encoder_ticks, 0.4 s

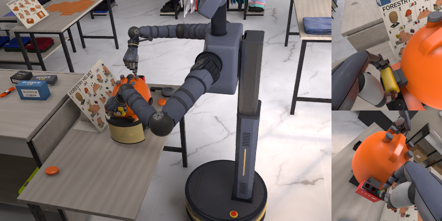R joints 74 34 -66 85 103 -75 -45, 545 -71 283, -1 5 -100, -4 100 5, 0, tips 16 38 124, 16 58 124, 7 45 63, -10 43 55, -22 42 50. L joints 57 72 -65 119 61 -51 61, 513 246 236, 0 -37 -93, -100 -4 1, 47, tips 15 -17 124, 24 -79 125, 6 -79 125, -10 -43 56, -22 -42 51. Torso joints 735. Base. Camera -190 1424 1163, 29 -76 -58, -95 -30 -9
2889,2430,1300,3019,3224,1191,1534,0,16,38,124,16,58,124,7,45,63,-10,43,55,-22,42,50,2702,2868,1312,3407,2743,1464,2747,47,15,-17,124,24,-79,125,6,-79,125,-10,-43,56,-22,-42,51,735,0,0,2048

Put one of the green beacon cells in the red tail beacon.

2871,2432,1297,3020,3214,1203,1524,0,16,39,124,16,57,124,7,45,63,-10,43,56,-22,42,51,2702,2868,1312,3408,2742,1463,2748,32,21,-63,106,22,-54,119,5,-55,117,-10,-43,56,-22,-42,51,735,0,0,2048
